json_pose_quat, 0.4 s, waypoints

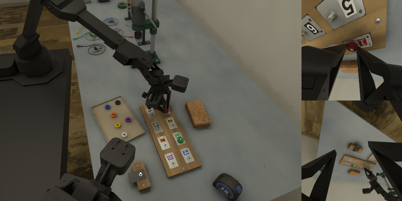R 318 -162 161, 17 20 -96, -77 64 0, 66. L 543 159 29, 35 -22 -91, 54 84 1, 21. Camera 360 -272 612, 18 63 -76, 97 -22 4
{"right": {"position": [0.318, -0.162, 0.161], "rotation": [0.122, -0.420, 0.898, 0.057], "gripper": 0.066}, "left": {"position": [0.543, 0.159, 0.029], "rotation": [0.202, 0.278, 0.937, -0.056], "gripper": 0.021}}

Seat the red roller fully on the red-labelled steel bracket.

{"left": {"position": [0.543, 0.159, 0.027], "rotation": [0.201, 0.279, 0.937, -0.056], "gripper": 0.036}}
